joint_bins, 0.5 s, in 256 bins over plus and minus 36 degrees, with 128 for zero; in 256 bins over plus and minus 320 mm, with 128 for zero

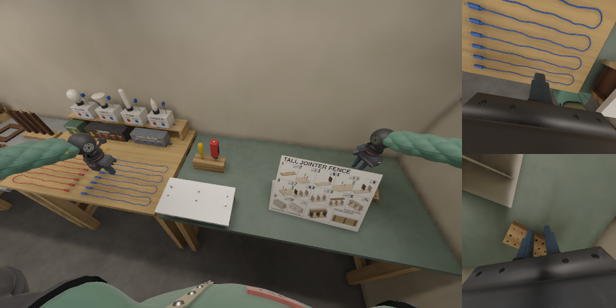R joints 81 67 -110 85 88 -60 -94, 745 -615 147, 2 0 -100, 92 40 2, 21. L joints 53 83 -79 106 -104 61 19, 607 615 184, 9 -1 -100, -11 -99 0, 0. Torso joints 905. Base. Camera 141 6 863, 67 4 -74, 7 -100 0

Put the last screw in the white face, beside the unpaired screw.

111 128 128 76 158 139 68 49 128 128 128 128 128 128 128 0 128 128 128 128
